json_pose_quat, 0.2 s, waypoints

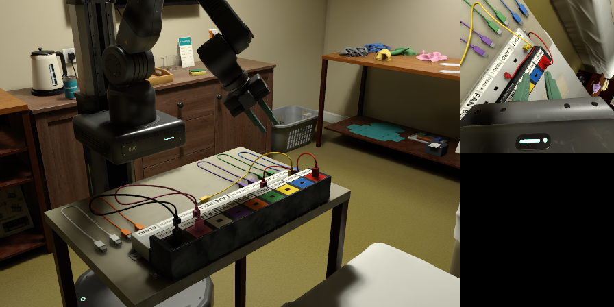R 511 143 210, 33 49 -81, 54 60 59, 26. Base. Camera 1253 -632 566, -70 61 -38, 66 75 0
{"arm": {"position": [0.511, 0.143, 0.210], "rotation": [0.077, 0.328, 0.892, 0.301], "gripper": 0.026}, "base": [0.000, 0.000, 0.000]}

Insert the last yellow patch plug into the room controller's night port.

{"arm": {"position": [0.495, 0.119, 0.211], "rotation": [0.177, 0.392, 0.862, 0.269]}}
